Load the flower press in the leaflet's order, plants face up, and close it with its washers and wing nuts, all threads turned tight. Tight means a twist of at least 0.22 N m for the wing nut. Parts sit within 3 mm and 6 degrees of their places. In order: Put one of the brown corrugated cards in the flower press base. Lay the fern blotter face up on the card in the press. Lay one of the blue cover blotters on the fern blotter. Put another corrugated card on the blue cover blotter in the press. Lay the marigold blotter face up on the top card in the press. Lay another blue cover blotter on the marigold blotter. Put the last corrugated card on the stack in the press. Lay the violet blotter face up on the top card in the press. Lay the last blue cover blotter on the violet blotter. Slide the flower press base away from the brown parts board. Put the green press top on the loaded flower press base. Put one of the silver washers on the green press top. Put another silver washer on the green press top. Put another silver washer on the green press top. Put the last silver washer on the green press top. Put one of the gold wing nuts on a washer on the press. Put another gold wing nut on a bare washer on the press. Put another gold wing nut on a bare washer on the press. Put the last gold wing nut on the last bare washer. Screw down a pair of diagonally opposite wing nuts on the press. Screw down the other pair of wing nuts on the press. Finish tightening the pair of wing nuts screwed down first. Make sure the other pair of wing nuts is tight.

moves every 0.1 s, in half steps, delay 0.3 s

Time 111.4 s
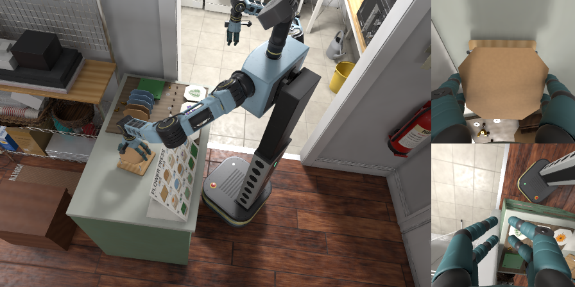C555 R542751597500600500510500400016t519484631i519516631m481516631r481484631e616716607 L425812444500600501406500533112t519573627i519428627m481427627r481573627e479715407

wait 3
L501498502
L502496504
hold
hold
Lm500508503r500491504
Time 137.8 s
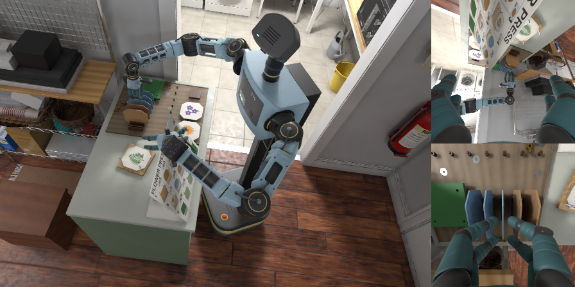C555 R419789518501600500490500400015t519484631i519515631m481515631r481485631e489725548 L471734414476571567406500467112t519579623i519421622m481420623r481579623e550715343

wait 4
R503516499
R503536499
R503552499
R503554499
R503542499499500502500
R503526499
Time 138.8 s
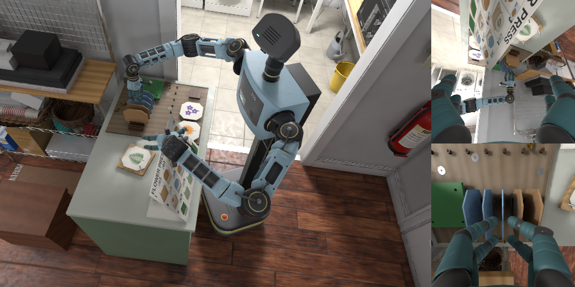C555 R419793518500600500490500400015t519484631i519515631m481515631r481485631e489726548 L471734414476571567406500467112t519579623i519421622m481420623r481579623e550715343

R504512498
Rt500504500i500495500m500495500r500505500
hold
Rt500504500i500495500m500495500r500505500
Rt500504500i500495500m500495500r500505500
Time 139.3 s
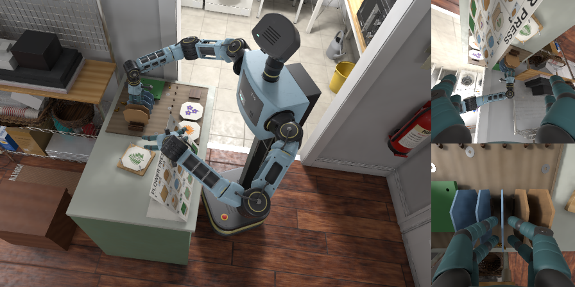C555 R419800518500600500490500400015t519484631i519515631m481515631r481485631e489729546 L471734414476571567406500467112t519579623i519421622m481420623r481579623e550715343

Rt500504500i500495500m500495500r500505500
Rt500504500i500495500m500495500r500505500
Rt500504500i500499500m500499500r500500499
Rt500503498i500494497m500494497r500506497
Rt500507496i500486493m500486493r500514493
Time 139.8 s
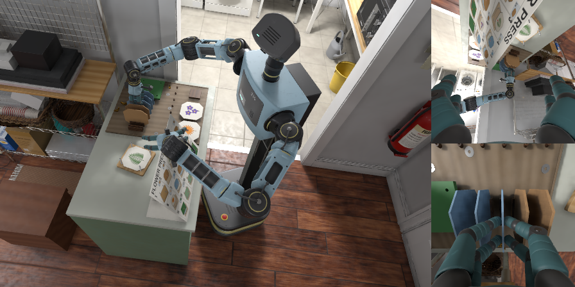C555 R419800518500600500490500400001t519491631i519508632m481508632r481492632e489729546 L471734414476571567406500467112t519579623i519421622m481420623r481579623e550715343

Rt500511494i500479488m500479489r500521489
R502496501t500512494m500480489r500521489
R504484500
R504466500
R506442499
R507420497498500499500
